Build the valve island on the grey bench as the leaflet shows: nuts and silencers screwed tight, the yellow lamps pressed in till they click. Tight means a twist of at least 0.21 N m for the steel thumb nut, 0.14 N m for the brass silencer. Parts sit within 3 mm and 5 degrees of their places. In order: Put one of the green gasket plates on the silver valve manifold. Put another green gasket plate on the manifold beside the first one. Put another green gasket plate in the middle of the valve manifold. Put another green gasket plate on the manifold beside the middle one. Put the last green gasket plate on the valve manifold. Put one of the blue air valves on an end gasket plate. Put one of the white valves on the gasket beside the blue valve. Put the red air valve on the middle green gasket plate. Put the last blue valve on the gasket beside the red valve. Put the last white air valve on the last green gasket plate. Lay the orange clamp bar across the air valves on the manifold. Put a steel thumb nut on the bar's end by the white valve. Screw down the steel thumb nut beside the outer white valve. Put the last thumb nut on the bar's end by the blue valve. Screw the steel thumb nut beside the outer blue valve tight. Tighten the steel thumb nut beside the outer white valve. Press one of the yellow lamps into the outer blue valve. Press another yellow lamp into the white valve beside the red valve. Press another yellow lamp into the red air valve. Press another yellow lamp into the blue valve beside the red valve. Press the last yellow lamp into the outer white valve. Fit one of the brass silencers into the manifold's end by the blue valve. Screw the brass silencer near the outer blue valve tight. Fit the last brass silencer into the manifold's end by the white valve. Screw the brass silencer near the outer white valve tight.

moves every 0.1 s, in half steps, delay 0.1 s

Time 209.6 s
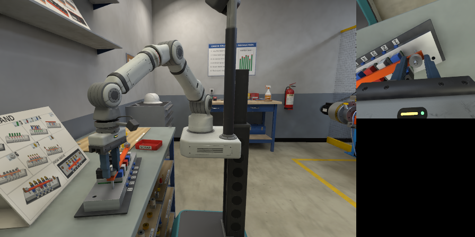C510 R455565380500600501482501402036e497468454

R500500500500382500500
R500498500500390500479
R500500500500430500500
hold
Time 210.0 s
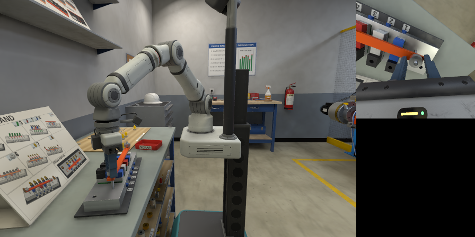C510 R455566380500600501562501421036e497468454

hold
R498500501500500500500
hold
R498500501500508500500
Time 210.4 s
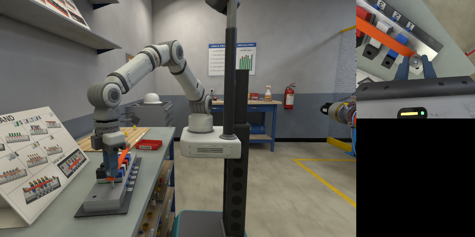C510 R455566380500600501571501429026e497468454

R498500501500548500500
R498500501500592500500
R500500500500612500500
R500500500500616500500
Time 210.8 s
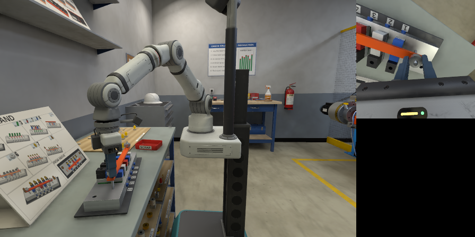C510 R455566380500600501542501409026e497468454

R500500500500616500500
R500500500500614500500
R500500500500614500500
R500500500500616500500
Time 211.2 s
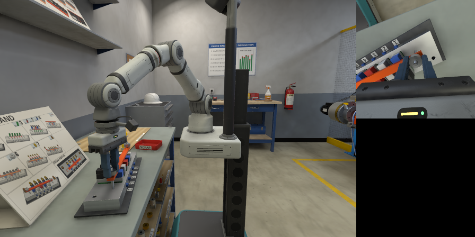C510 R455566380500600501459501409026e497468454

R500500500500616500500
R500500500500614500500
R500500500500614500500
R500500500500616500500
